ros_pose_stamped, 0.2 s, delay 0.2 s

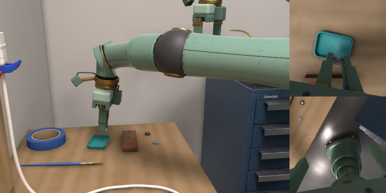R 485 -18 279, 0 0 -100, 0 -100 0, 110. L 688 226 54, 11 5 -99, 52 -85 1, 17. Camera 105 782 387, 58 -76 -29, -79 -61 0
right_pose: {position: {x: 0.4855, y: -0.0179, z: 0.2786}, orientation: {x: 1.000, y: 0.000, z: -0.001, w: 0.000}}
right_gripper: {position: 0.1100}
left_pose: {position: {x: 0.6885, y: 0.2264, z: 0.0543}, orientation: {x: -0.961, y: -0.271, z: -0.060, w: 0.011}}
left_gripper: {position: 0.0169}

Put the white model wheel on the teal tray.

right_pose: {position: {x: 0.4854, y: -0.0181, z: 0.2786}, orientation: {x: 1.000, y: 0.000, z: 0.000, w: 0.000}}
left_pose: {position: {x: 0.6967, y: 0.2436, z: 0.0409}, orientation: {x: -0.960, y: -0.271, z: -0.064, w: 0.013}}
left_gripper: {position: 0.0120}
